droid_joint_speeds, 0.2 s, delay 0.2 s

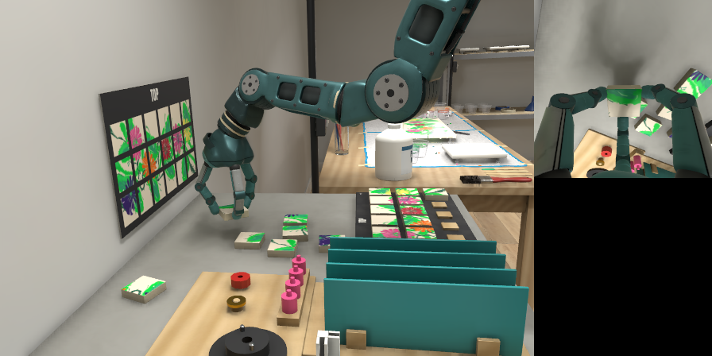R joints 26 17 80 19 -61 149, 512 -171 66, 1 0 -100, -100 -2 -1, 51, tips 0 -33 152, 32 19 152, -26 15 151. Torso joints 838. Base. Camera 266 660 366, 19 -94 -27, -98 -19 -5

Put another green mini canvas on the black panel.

[0.69, -0.49, 0.64, 0.15, -0.23, -0.25, 0.76, 0.000, 0.000, 0.000, 0.000, 0.000, 0.000, 0.000, 0.000, 0.000, 0.000, 0.000, 0.000, 0.00]
